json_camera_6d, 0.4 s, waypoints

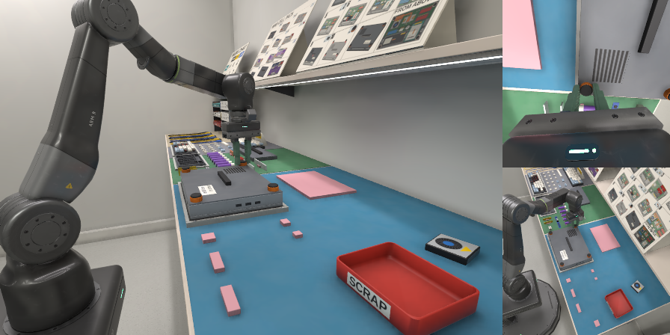R -27 -23 871, 3 97 24, -89 14 -44, 24. Base. Camera 256, -3 -97 -24
{"arm": {"position": [-0.027, -0.023, 0.871], "rotation": [0.455, 0.198, -0.868, -0.890, 0.136, -0.435], "gripper": 0.024}, "base": [0.000, 0.000, 0.000]}

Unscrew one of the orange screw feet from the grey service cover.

{"arm": {"position": [-0.027, -0.024, 0.872], "rotation": [0.993, -0.003, -0.118, -0.114, 0.243, -0.963], "gripper": 0.020}, "base": [0.000, 0.000, 0.000]}
